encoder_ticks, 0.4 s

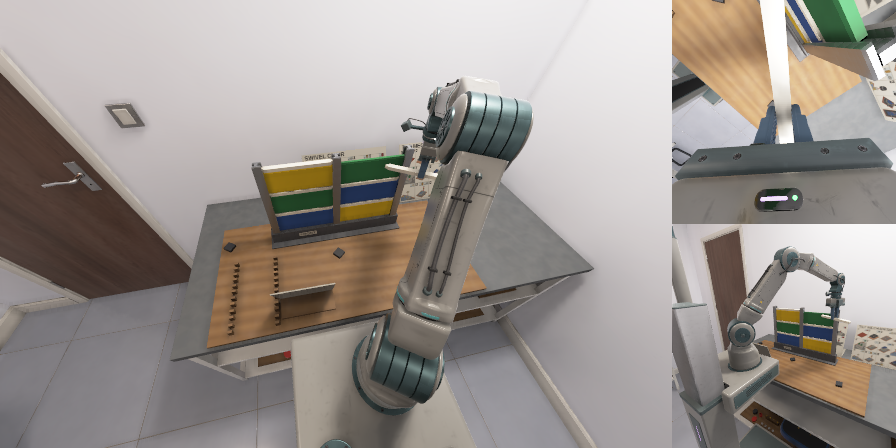R joints 34 33 8 77 -6 71 -81, 565 -281 390, -2 -1 -100, 83 -55 0, 19. Torso joints 607. Base. Head -11 49. Camera 0 134 855, 64 -13 -76, -20 -98 0
2431,2423,2138,2925,1982,2853,1122,19,607,0,0,2048,1918,2608

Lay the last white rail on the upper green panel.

2370,2437,2194,2785,1963,2978,1025,0,607,0,0,2048,1920,2608
